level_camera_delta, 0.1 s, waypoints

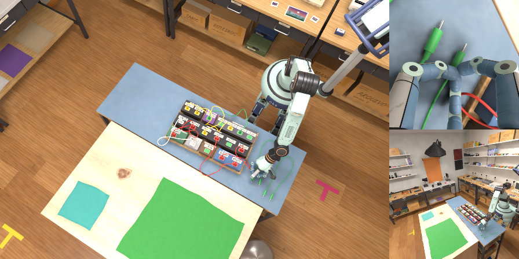R 357 1619 393, -42 82 -38, -89 -30 34, 2, tips 0 -1 129, 10 7 132, -10 8 133. Base. Camera 1626, 2 92 38, 100 -2 0

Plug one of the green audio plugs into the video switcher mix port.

R499475499500500500498t500501500i494495496m507493495 B500500500
